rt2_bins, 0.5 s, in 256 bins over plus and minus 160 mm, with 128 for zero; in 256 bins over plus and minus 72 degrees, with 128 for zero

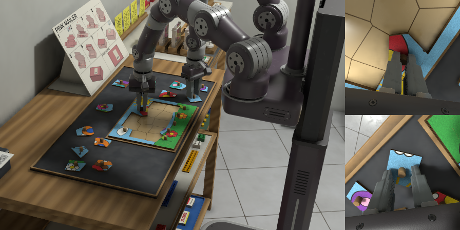R 324 -216 33, -1 0 -100, 50 86 0, 28. L 471 -39 33, 1 0 -100, 96 27 1, 10. Base. Camera -156 1605 1041, 25 -82 -51, -95 -32 4

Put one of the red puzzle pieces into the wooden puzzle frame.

0 128 128 125 128 128 128 178 129 127 127 128 128 128 255 128 128 128
